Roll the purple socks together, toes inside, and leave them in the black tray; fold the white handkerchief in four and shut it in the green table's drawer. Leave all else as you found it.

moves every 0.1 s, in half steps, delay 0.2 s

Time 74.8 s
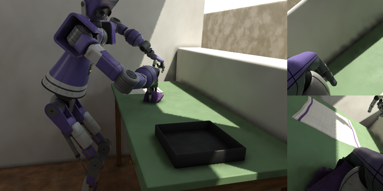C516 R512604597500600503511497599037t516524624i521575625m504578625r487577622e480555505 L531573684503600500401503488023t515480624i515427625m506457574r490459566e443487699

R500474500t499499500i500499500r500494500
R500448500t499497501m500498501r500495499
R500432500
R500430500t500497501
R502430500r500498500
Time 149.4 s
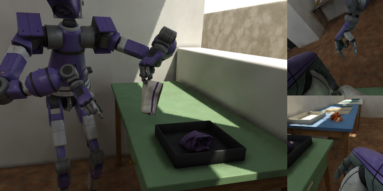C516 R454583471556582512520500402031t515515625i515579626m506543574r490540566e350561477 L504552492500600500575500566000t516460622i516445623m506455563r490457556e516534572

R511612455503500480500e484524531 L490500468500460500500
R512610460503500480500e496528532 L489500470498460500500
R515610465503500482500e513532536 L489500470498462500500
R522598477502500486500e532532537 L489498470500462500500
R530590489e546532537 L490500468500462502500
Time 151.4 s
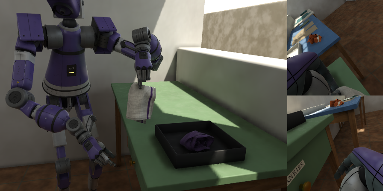C516 R467632460572568515520500402031t515515625i515579626m506543574r490540566e359575494 L496552471500600500488500599000t515460622i516445623m506455563r490457556e513537559

hold
hold
hold
hold
hold
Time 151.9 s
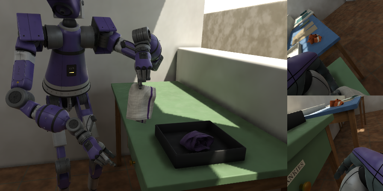C516 R467632460572568515520500402031t515515625i515579626m506543574r490540566e359575494 L496552471500600500489500599000t515460622i516445623m506455563r490457556e513537559

hold
hold
hold
hold
R506502501
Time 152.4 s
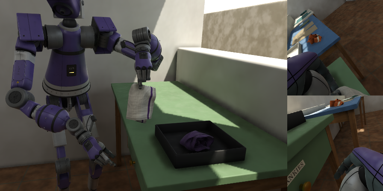C516 R467632460572568515520500402031t515515625i515579626m506543574r490540566e359575494 L496552471500600500489500599000t515460622i516445623m506455563r490457556e513537559

R528506503
R554512506
R570516508
R570516508
R558510507
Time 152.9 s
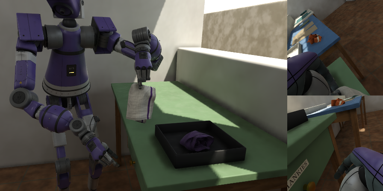C516 R473633460572568515520500402031t515515625i515579626m506543574r490540566e365576496 L496552471500600500489500599000t515460622i516445623m506455563r490457556e513537559

R542508505
R532502504
R524500504e527492501
R512500503
hold
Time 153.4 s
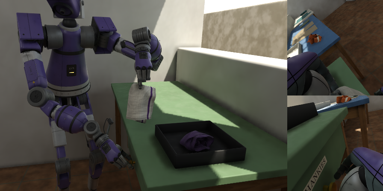C516 R486636462572568515521500402031t515515625i515579626m506543574r490540566e381575500 L496552471500600500489500599000t515460622i516445623m506455563r490457556e513537559

R500500500
Rt500503500i500497500
Rt500505499i500496499
Rt501514498i501487498m500500498r500500498
Rt502523495i502478495m500500497r500500497
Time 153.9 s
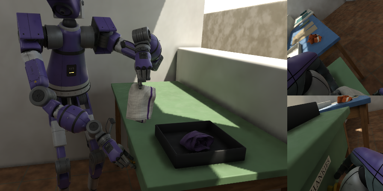C516 R488636462572568515520500402030t515516625i515578625m506543574r490540566e383574500 L496552471500600500489500599000t515460622i516445623m506455563r490457556e513537559

Rt502520496i502480496m500500497r500500497
Rt499493502i499507502m500500502r500500502
Rt499491502i498510503
Rt500499501i499501501m500500502r500500502
Rt501514497i501485497m500500498r500500498
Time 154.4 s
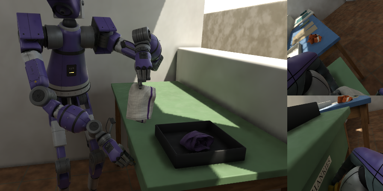C516 R488635462572568515521500402007t515531623i517561623m506543571r490540563e383574500 L496552471500600500489500599000t515460622i516445623m506455563r490457556e513537559

Rt503529491i504472490m500500497r500500497
Rt500501500i500502500m500500501r500500501
Rt502511497i501493498m500500501r500500501
Rt503520493i503484494m500500498r500501498
Rt502518494i502485495r500500497
Rt504527489i504477490m500500497r500500497
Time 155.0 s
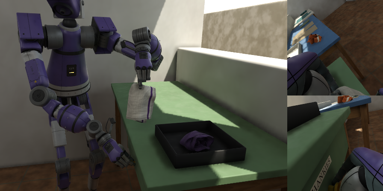C516 R488636462572568515521500402005t515531623i516560624m506543573r490540565e383574500 L496552471500600500489500599000t515460622i516445623m506455563r490457556e513537559

Rt504529487i504476488m500500497r500500497
Rt505534484i506472485m500500497
Rt504534483i505471484m500500497r500501497
Rt505537482i506469483m500500497r500501497
Rm500500497
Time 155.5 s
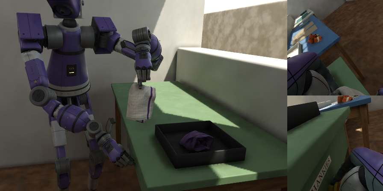C516 R488636462572568515521500402003t515533623i517558623m507543567r490541559e383574500 L496552471500600500489500599000t515460622i516445623m506455563r490457556e513537559

hold
Rm500501498r500501499
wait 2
R477502492
R455502489
R423502480
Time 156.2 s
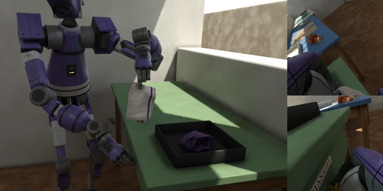C516 R488635463572568515521500402002t515534623i516558623m507544563r490543556e382574500 L496552471500600500489500599000t515460622i516445623m506455563r490457556e513537559

R403502477
R391502474e394502477
R389502473
R389502473
R387502473 L496500499500498498500
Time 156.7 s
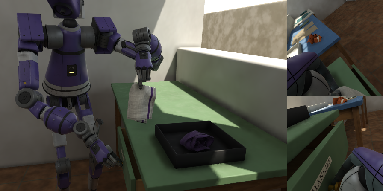C516 R472635459572568515521500402002t516535623i516559623m507544563r490543556e366576496 L496552471500600500489500599000t515460622i516445623m506455563r490457556e513537559

R387502473 L475504492500494498500
R387502473 L453508484500490500500
R387502473e412476496 L440512478500488500500
R389502473e418472497 L445510482500490500500
R387502473e421470502 L462508486500494500500
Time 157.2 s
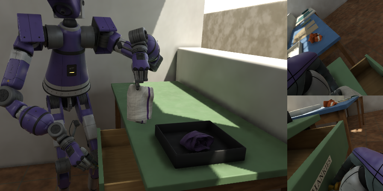C516 R447635454572568516521500402002t516535623i516559624m507544563r490543556e343573494 L492553469500600500485500599000t515460622i516445623m506455563r490457556e511538556

R395502475
R426502483
R461502490
hold
hold
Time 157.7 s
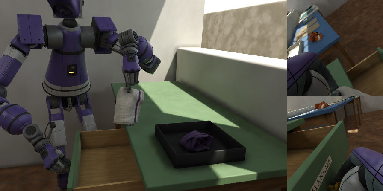C516 R424635449572568516521500402002t516535623i516559624m507544563r490543556e327567495 L484555466500600500480500598000t515460622i516445623m506455563r490457556e508540551

hold
hold
hold
hold
hold
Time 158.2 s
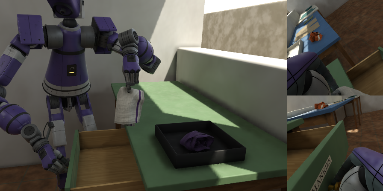C516 R424635449572568516521500402002t516535623i516559624m507544563r490543556e327567495 L485555466500600500480500598000t515460622i516445623m506455563r490457556e508540551

hold
hold
hold
hold
hold
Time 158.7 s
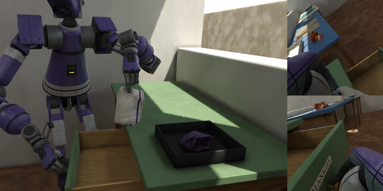C516 R424635449572568516521500402002t516535623i516559624m507544563r490543556e327567495 L485555466500600500480500598000t515460622i516445623m506455563r490457556e508540551

hold
hold
hold
hold
hold
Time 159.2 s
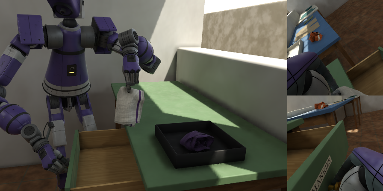C516 R424635449572568516521500402002t516535623i516559624m507544563r490543556e327567495 L485555466500600500480500598000t515460622i516445623m506455563r490457556e508540551

hold
hold
hold
L471516468498498500500
L442534436496498499500
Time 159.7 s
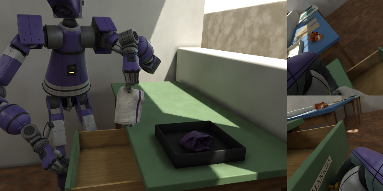C516 R424635449572568516521500402002t516535623i516559624m507544563r490543556e327567495 L485555466500600500480500598000t515460622i516445623m506455563r490457556e508540551

L426544417496500499500
L427544415494500499500
L430546418494500499500
L438550422494500499500
L454562424494500499500
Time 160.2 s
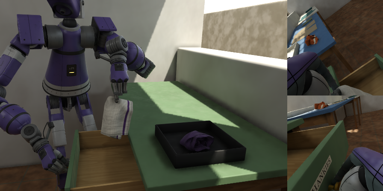C516 R424635449572568516521500402002t516535623i516559624m507544563r490543556e327567495 L472563452500600498479502598000t515460622i516445623m506455563r490457556e499544539

L471576428492500498500e456516470
L490588435490500498500
L505594441490500498500
L511600443490500498500
L511600449490500498500
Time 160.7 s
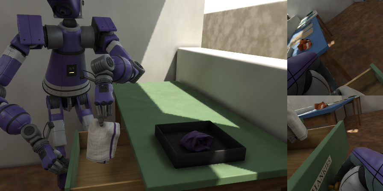C516 R424635449572568516521500402002t516535623i516559624m507544563r490543556e327567495 L462580433501600493480508598000t515460622i516445623m506455563r490457556e486548528

L504586478490500498500
L497568512490500498500
L493558535490500498500
L490556545492500498500
L489552551492500498500e513538553
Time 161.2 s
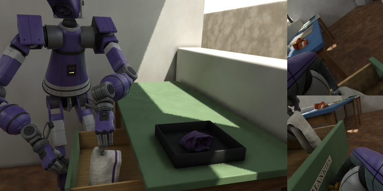C516 R424635449572568516521500402002t516535623i516559624m507544563r490543556e327567495 L464603425503599485480516597000t515460622i516445623m506455563r490457556e478557530

L488548555492500498500
L487546559492500500500
L486546562494500500500
L487546565494500499500
L486544562494500499500
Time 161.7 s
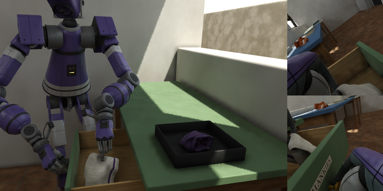C516 R424635449572568516521500402002t516535623i516559624m507544563r490543556e327567495 L461616439504597478480523595000t515460622i516445623m506455563r490457556e480567545

L486546562494500499500
L486544561494500499500
L486542561492500498500e493522558
L487536557492500498500
L489530551494500499500
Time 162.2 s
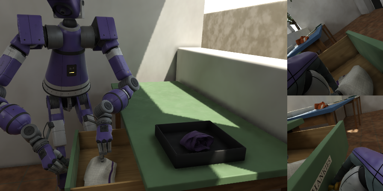C516 R424635449572568516521500402002t516535623i516559624m507544563r490543556e327567495 L458627455506596473481528594000t515460622i516445623m506455563r490457556e479575562

L487526550496500499500
L490524547494500499500
L489522545494500499500
L493516529
hold
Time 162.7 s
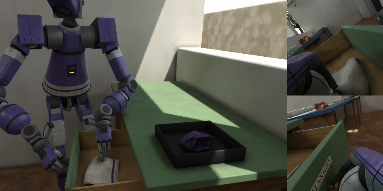C516 R424635449572568516521500402002t516535623i516559624m507544563r490543556e327567495 L455634467507594468481533592000t515460622i516445623m506455563r490457556e476578572

hold
hold
L498500501
Li502510497
Rt506536481m500501500 L499500504
Lt502491497
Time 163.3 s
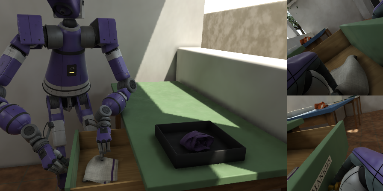C516 R424635449572568516521500402002t516535623i516559624m507544563r490543556e327567495 L454636471507594466481534592000t515460622i516445623m506455563r490457556e475579576

L499500504t501495498i500505498m500500502r500501502
Lt501503501i499498501m500501503r500502506
Lt500510502i498490502m500501509r500502508
L499498504t500509502i498491502m500501505
L497488512504500501500t500509501i499491501m500500503r500501504
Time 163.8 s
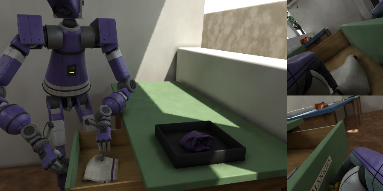C516 R424635449572568516521500402002t516535623i516559624m507545563r490543556e327567495 L454636471507594466481534592000t515462623i516444624m506456565r490459560e475579577

L496476517510500502500t500503500i500498500m500500502
L495466519512500503500t500504500i500496500e531486500
L496460517514500502500t500502500i500498500m500500502e532484496
R491502496 L497442512516500502500t500503500i500497500m500500502e533482486
L497422503518500503500e533478476
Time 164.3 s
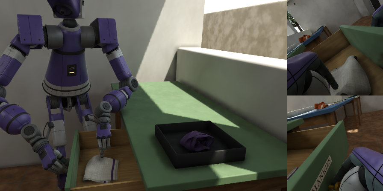C516 R424635449572568516521500402002t516535623i516559624m507545563r490543556e327567495 L453632475506596471480530594011t515472624i515435626m507456572r490460566e479577578

L499412498517500504500m500500502e534476465
L501410496517500504500t500502500i499498500
L501408496519500505500
L499410496520500503500
L499408496518500503500i500499500
